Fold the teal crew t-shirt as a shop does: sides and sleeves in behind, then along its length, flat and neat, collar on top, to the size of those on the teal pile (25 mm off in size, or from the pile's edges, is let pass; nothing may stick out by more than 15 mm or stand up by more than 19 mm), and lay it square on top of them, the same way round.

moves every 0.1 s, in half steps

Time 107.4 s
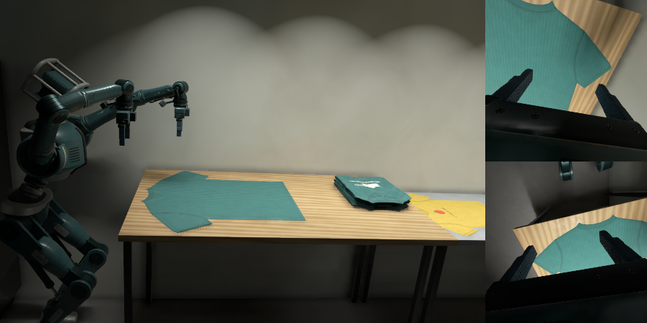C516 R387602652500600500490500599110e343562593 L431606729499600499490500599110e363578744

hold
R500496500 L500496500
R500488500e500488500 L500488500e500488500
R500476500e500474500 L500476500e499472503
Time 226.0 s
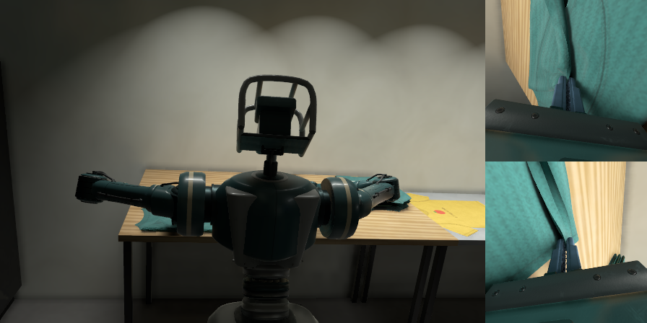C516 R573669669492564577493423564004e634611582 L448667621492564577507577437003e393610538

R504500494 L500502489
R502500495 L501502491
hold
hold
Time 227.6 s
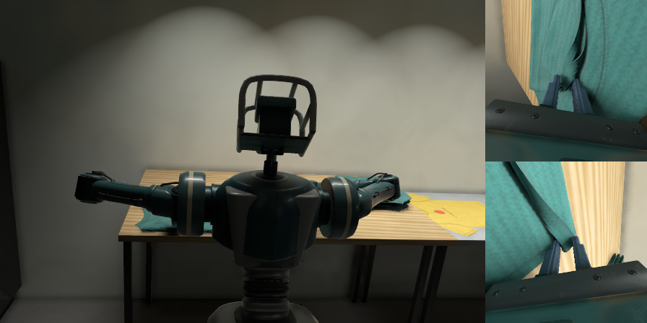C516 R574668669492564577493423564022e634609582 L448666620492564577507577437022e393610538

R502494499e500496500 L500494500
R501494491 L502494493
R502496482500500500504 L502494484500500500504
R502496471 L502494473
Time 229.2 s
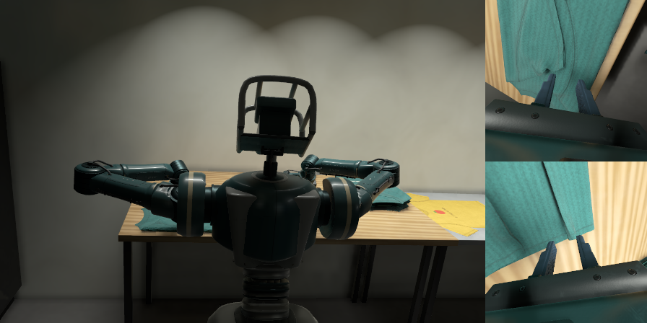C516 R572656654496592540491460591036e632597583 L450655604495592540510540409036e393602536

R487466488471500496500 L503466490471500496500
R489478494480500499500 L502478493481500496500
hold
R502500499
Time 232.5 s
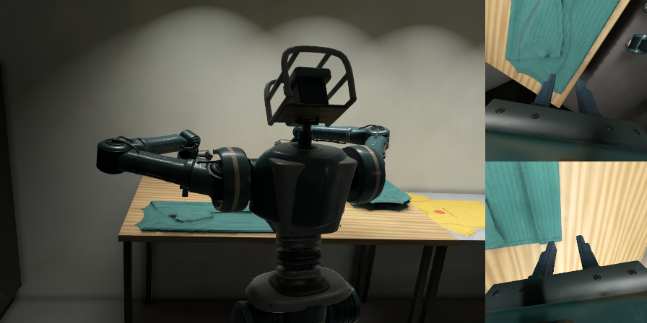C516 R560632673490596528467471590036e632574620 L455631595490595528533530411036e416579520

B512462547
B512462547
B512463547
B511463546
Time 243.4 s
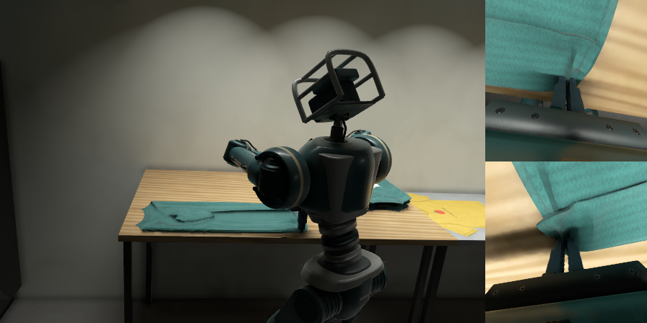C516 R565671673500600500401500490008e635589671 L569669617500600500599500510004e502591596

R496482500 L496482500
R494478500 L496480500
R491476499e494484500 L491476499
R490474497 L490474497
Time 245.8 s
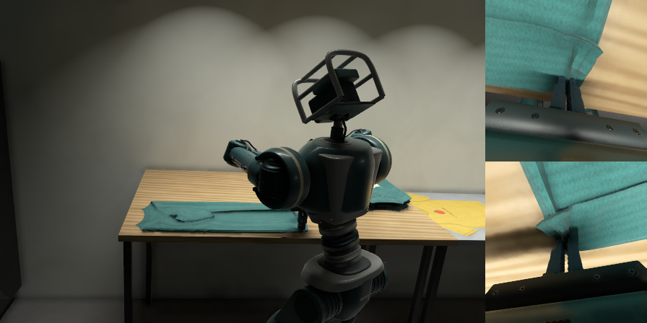C516 R565670673500600500401500490007e635588671 L570670617500600500599500510009e502591596

R502502499 L510502503500500500511
L509500501
L511500500500500500519
L511500500
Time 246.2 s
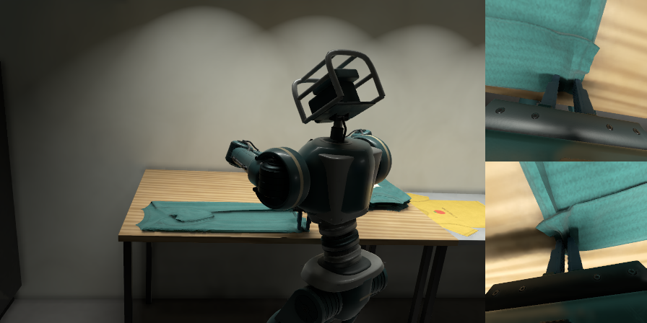C516 R565670673500600500401500490007e635588671 L572670617500600500599500510029e504592597

L511500500500500500511
L509500501
L510500503500500500512
L511500502
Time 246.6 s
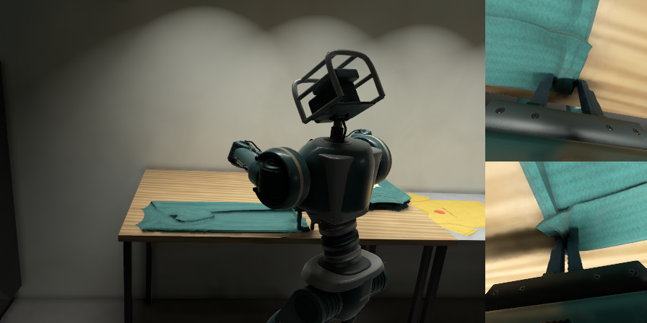C516 R565670673500600500401500490007e635588671 L574670618500600500599500510048e506592597

L513502499500500500511
L513502499
L510500503
L507500502
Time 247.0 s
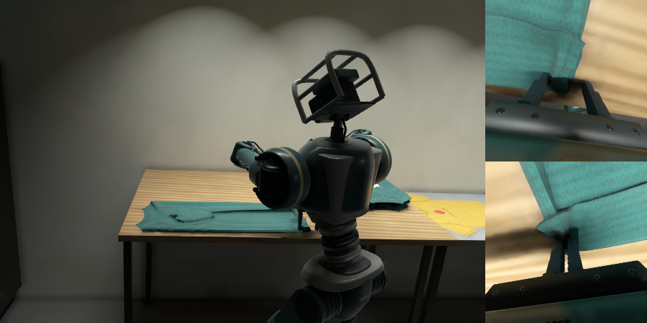C516 R565670673500600500401500490007e635588671 L576670618500600500599500510059e508592598

hold
hold
hold
L500504500499500503500
L498508501498500507500
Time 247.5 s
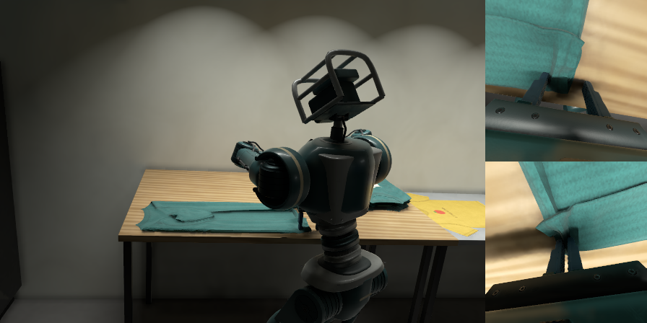C516 R565670673500600500401500490007e635588671 L577670618499600500599501510059e509592598

L498510501499500509500e511514502
L498508501501500508494e506522500
L497508499500500504500e506522500
L499506498499500503494e499518498
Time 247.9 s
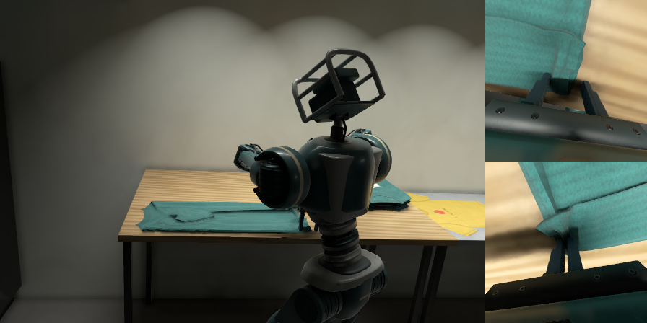C516 R565670673500600500401500490007e635588671 L576671618493600499599507510054e511595598

L497506499e499516498
L496506500500500500495
L493506498
L493506498501500502495
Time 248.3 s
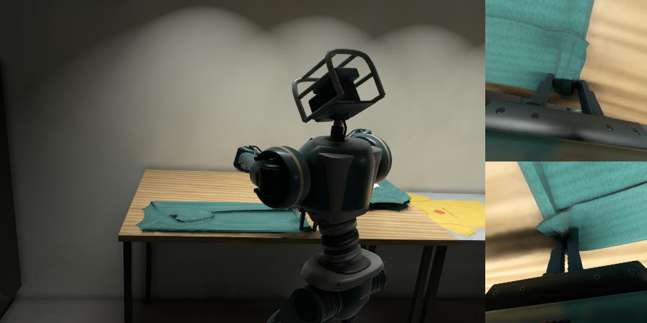C516 R565670673500600500401500490007e635588671 L576671618492600499599508510044e511597598

L491506499499500503500
L493506498499500503493
L491506499
L491506499501500502495
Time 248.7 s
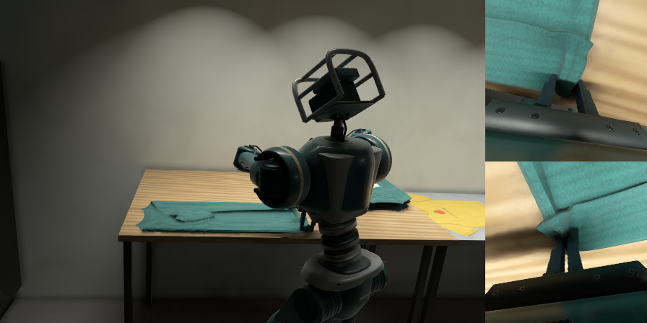C516 R565670673500600500401500490007e635588671 L574671618491600499599510510032e511596598

L491506499
L493508498499500503496
L491506499
L493506498498500501495
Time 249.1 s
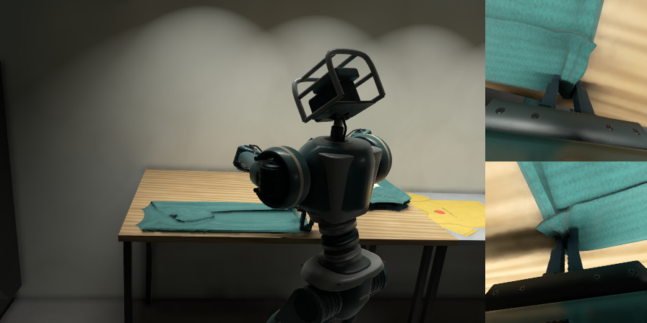C516 R565670673500600500401500490007e635588671 L573671617489599499599511510024e511596598

L491508499499500503500
L494508500501500502494
L491508499
L493508498498500501495
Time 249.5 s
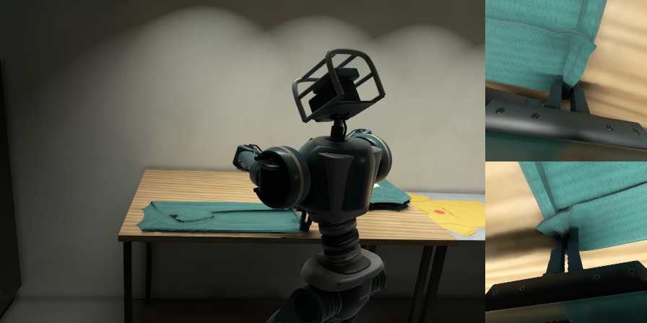C516 R565670673500600500401500490007e635588671 L572671617487599499599513510014e510595598

L491508499499500503500
L493508498499500503496
L491508499499500503500
L491508499499500503500
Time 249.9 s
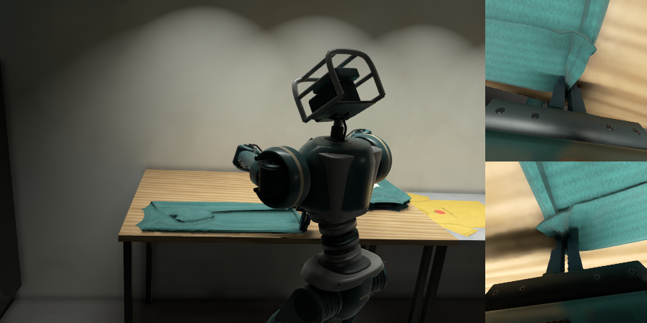C516 R565670673500600500401500490007e635588671 L571671617486599499598514510006e510595598

L491508499
L491508499499500503500
hold
hold
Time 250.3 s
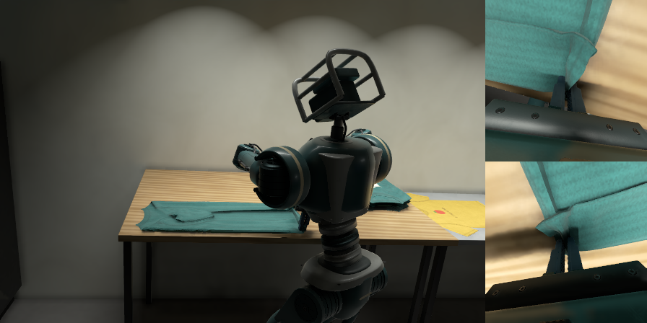C516 R565670673500600500401500490007e635588671 L570671617485599498598515510006e510595598

hold
L496502500501500497500
R498496501 L496496500500500496500
R496492501 L496492500502498493500
R496490500 L497486499501500491490
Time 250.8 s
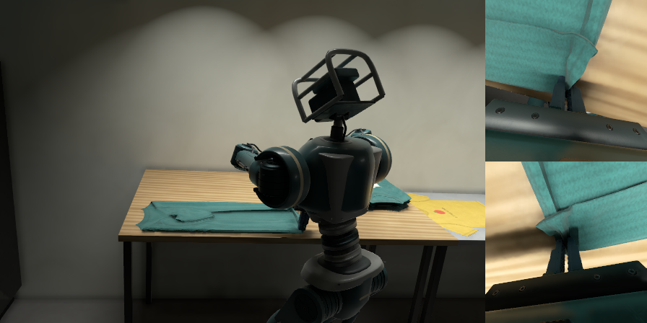C516 R565669673500600500401500490007e635587671 L569670617488599499599513510006e508594598

R496488500 L496480500500500489500
R493486498 L494476500500500489500
R490482497 L491474499501500491500
R486478497499500498500 L487472499502500493500
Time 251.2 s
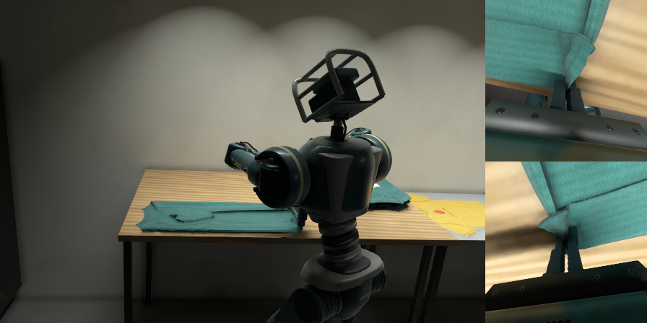C516 R563666673500600500401500490007e634586672 L568665617495600499599505510005e502593596

R480472497 L478466498500500496500
R471466496 L470462495500500496500
R461460494501500497500 L461458494500500494500
R452454493 L453454495
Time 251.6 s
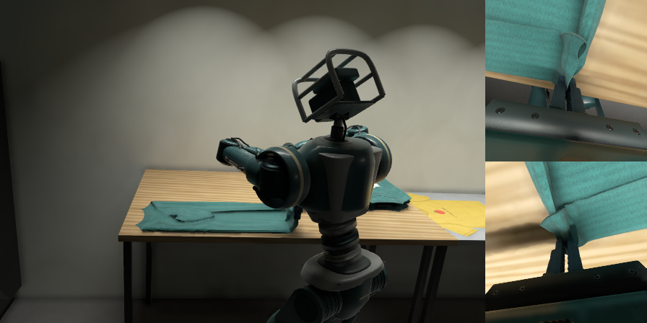C516 R557659672501600500401501490007e629584672 L562657616499600500599501510005e494589592

R445448491500500496500 L444452494499500496500
R441446491 L441450491500500496500
R438446490 L438450490500500494500
R438446490499500498500 L438452490500500494500
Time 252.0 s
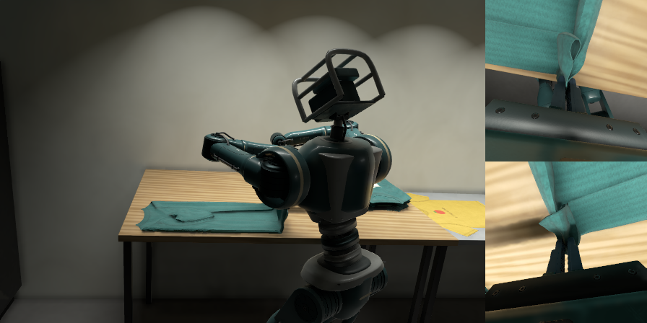C516 R545648670503600500401503490007e617579673 L550647614502600500599498510005e481584584

R441450491501500497500 L441452493500500496500
R443452492501500497500 L444454494500500496500
R448456492500500496500e441474487 L446456493500500496500
R448458492500500496500 L448460492500500496500
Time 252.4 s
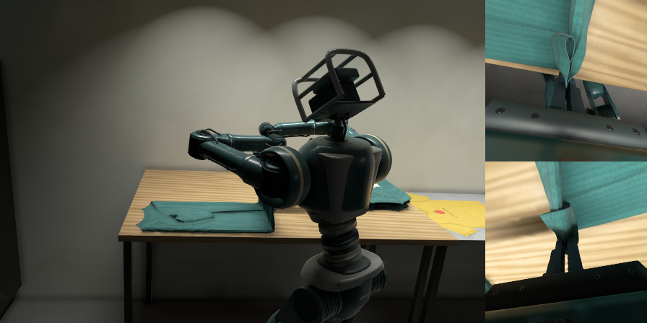C516 R533638669506600500401506490007e604574671 L538637612506600501599494510005e471580573

R450460492500500496500 L448460492500500496500
R450462494500500496500 L450462494499500496500
R452464493 L453464495499500496500
R452464493501500497500 L453466495500500496500
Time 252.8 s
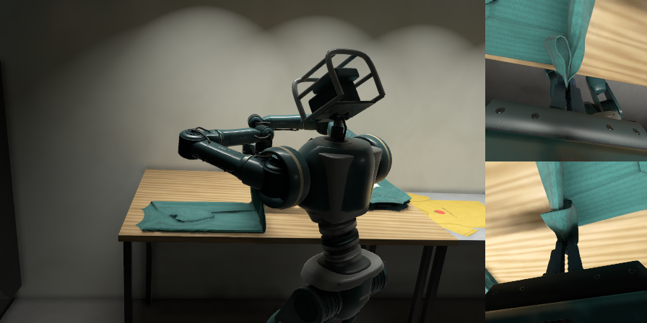C516 R522630667509600501401509490007e593571667 L527629611509600501599491510005e464577564

R457466493500500496500 L455466494500500496500
R457468493500500496500 L457468493500500496500
R459472494501500497500 L459470494500498496500
R461474494501500497500 L462474496
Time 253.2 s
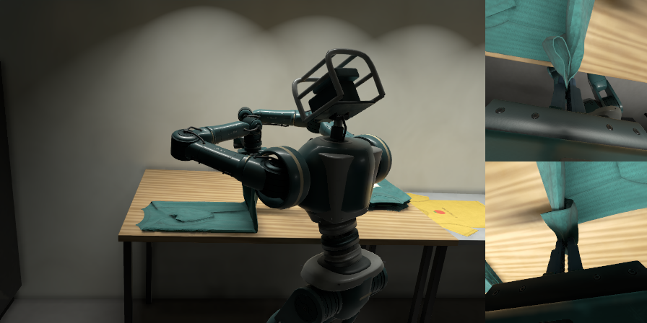C516 R513623666512599501401512490007e582569661 L518622609512599501599488510005e460576556

R464476495501498497500 L464476495499500498500
R466478496501500497500 L466478496500500496500
R471480496501500497500 L471482496
R474482495501500497500 L475484497
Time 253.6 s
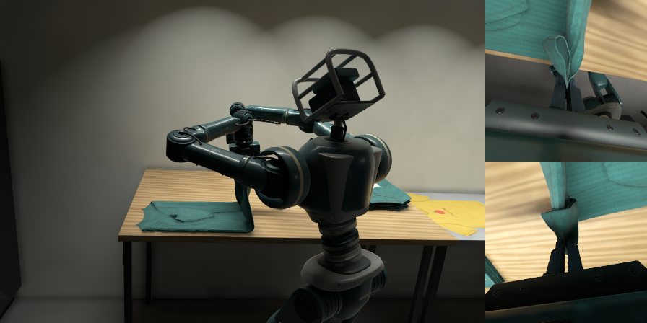C516 R506618665514599501402514490007e573568655 L511617608514599502598485511005e458576550

R486490497 L485490499
hold
L500500500
hold
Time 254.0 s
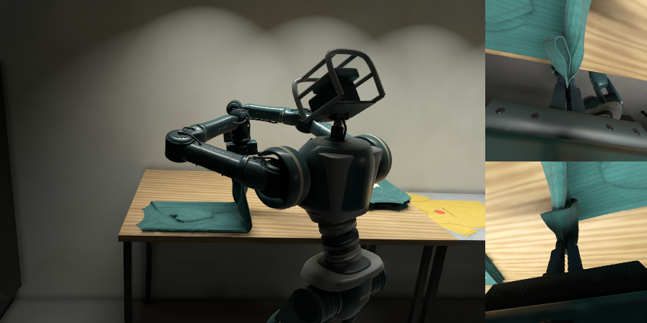C516 R504617664515599502402515490007e570567653 L509616608514599502598486511005e457575549

hold
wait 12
R503500501 L503500501 B500501500
L504500500 B501502500
R504500500 L506500500 B502503500
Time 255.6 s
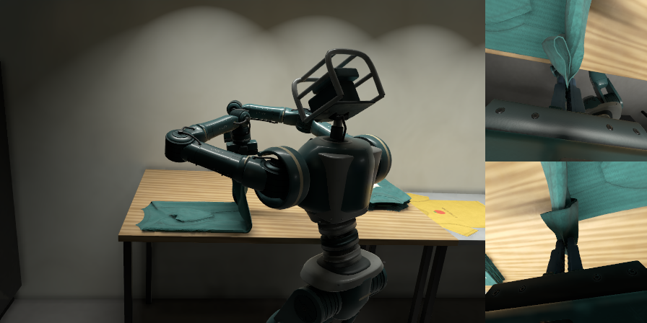C516 R504617664515599502402515490007e570567653 L509616608514599502598486511005e457575549

R506500500 L506500500 B502503500
R509500501 L509500501499500498500 B503504500
R511498502 L513500501 B503504500
R511500502 L513500501 B503505500
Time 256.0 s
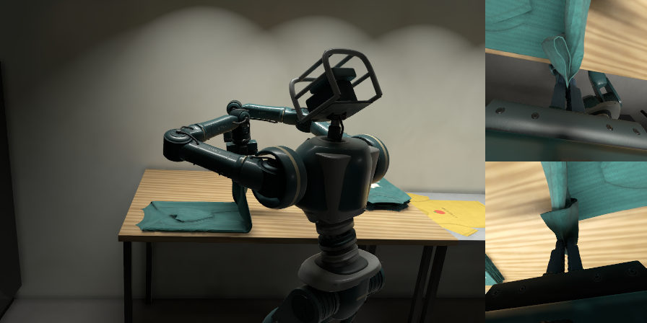C516 R504617665515599502402515490007e571567655 L509616608515599501598485511005e456575550

R513500501 L513500501 B504506500
R517500500 L515498501 B505507500
R518500502 L516500502 B505507500
R518500502 L518500502 B505507500
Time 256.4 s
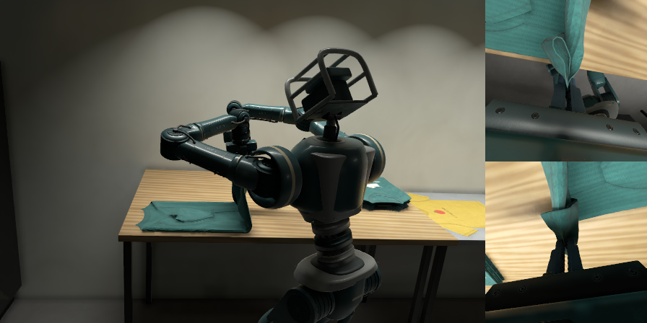C516 R504617664515599502402515490007e571566657 L509616608515599501598485511005e453575552

R520498503 L522500500 B505508500
R522500502 L522500502 B506509500
R522500502 L522500502 B506510500
R522500502 L524500501 B507510499
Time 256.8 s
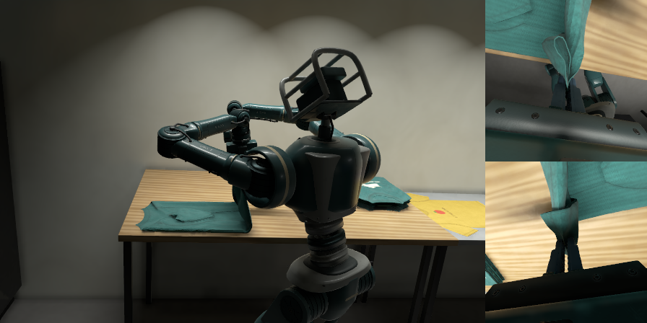C516 R504617664515599502402515490007e571566659 L509616608515599501598485511005e450574554

R524500501 L526500501 B507510499
R527500502 L527500502 B508511500
R529500504 L527500502 B508512500
R529500502 L529500502 B508512500
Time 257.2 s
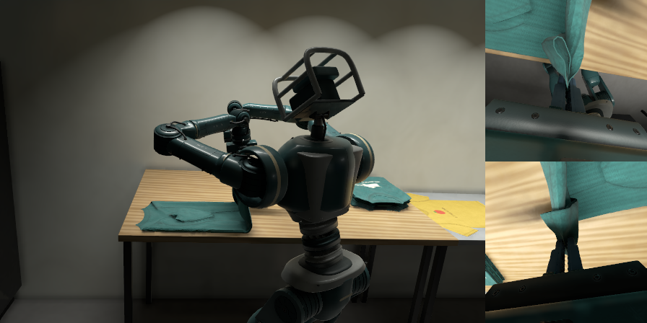C516 R504617665515599502402515490007e571565661 L509616608515599501598485510005e447573558

R529500502 L530500501e513488516 B508512500
R531500503e529492508 L531500503 B508513500
R531500503 L531498503 B509513500
R531500503 L531498503 B509513500
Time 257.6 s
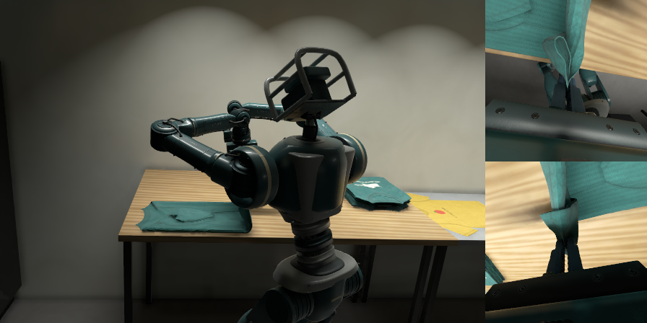C516 R504617664515599502402515490007e572564663 L509616608515599501598485511005e443571561

R533502502 L534500504 B509514500
R536500503 L534500504 B509514500
R533498502 L533500502 B510514500
R533500502 L533500502 B510514500
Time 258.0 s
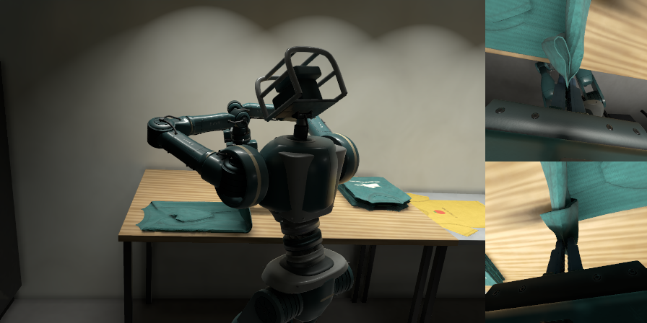C516 R504617664515599502402515490007e572564664 L509616608515599501598485510005e440570566

R534500504 L536500503 B510515499
R536500503 L536500503 B510515500
R536500503 L535500501 B510515500
R536500503 L535500501 B510515500
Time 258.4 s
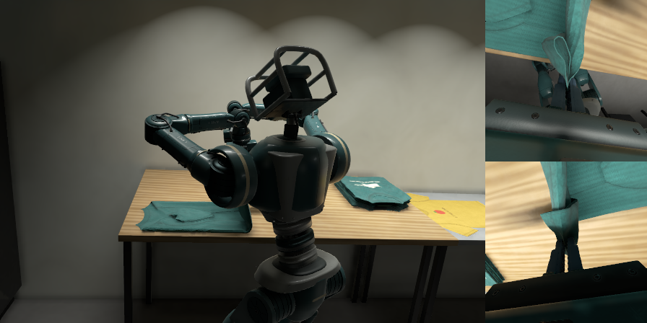C516 R504617664515599502402515490007e571565665 L509616608514599501598486510005e437569570

R536500503499500498500 L536500503 B510515500
R535500501 L536500503 B510515500
R535500501 L536500503 B510515500
R536500503 L535500501 B510514499
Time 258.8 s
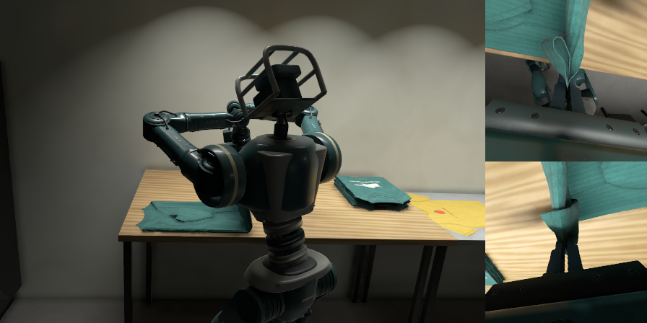C516 R504617664515599502402515490007e571565665 L509616608515599501598485510005e434567574

R536500503 L535500501 B510514500
R534500504 L536500503 B509514500
R533500502 L536498503 B509515500
R533500502e533498498 L533498502 B509514500
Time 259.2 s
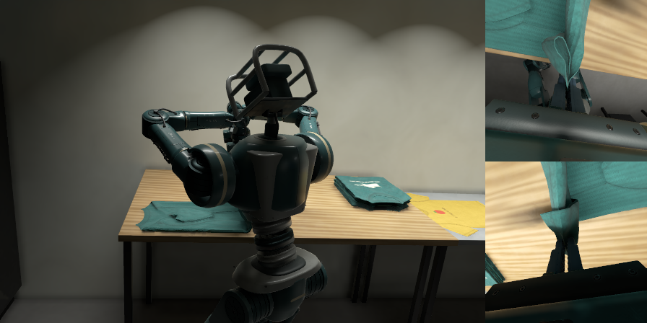C516 R504617664515599502402515490007e571566665 L509616608514599501598486510005e433566578

R533500502 L533500502 B510514500
R531500503 L531500503 B509513500
R531500503 L531500503 B509513499
R531498503 L530500501 B509513500
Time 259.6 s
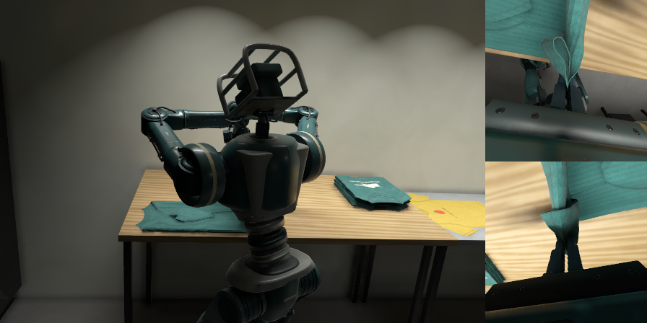C516 R504617664515599502402515490007e571566664 L509616608515599501598485510005e431565581

R530500501 L530500501 B509513500
R527500502 L529500502 B508512500
R527500502 L527500502 B507511500
R527500502 L527500502 B507511500
